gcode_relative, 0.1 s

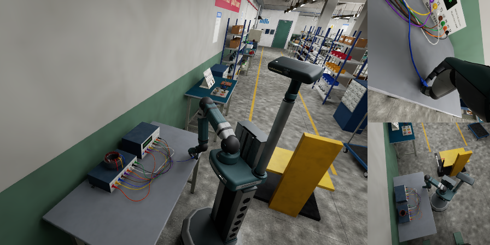R 105 -381 14, -28 -15 -95, 51 -86 -2, 4, tips 15 33 124, 16 58 124, 6 44 70. Base. Camera 698 741 1108, -33 -79 -51, -94 34 8

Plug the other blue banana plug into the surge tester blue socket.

G91 G1 X-0.9 Y-0.1 Z-0.8 A0.0 B0.0 C0.0 S0.0
M100 (thumb) 0.9 6.6 -0.9
M100 (index) 2.0 -6.9 -1.9
M100 (middle) 0.0 0.0 -2.0
